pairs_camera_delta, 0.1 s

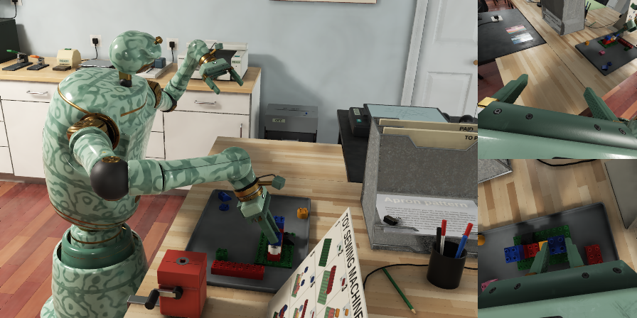R 87 190 1196, 46 84 27, -17 39 -91, 30. L -38 -279 1821, 59 75 -30, -73 35 -58, 110. Base. Camera 720, 2 -92 -39

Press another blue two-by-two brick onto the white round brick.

R: position x=+0 y=+4 z=+1 grip=-30 | L: position x=+0 y=+0 z=+0 | base forward=+0 left=+0 turn_left=+0.0
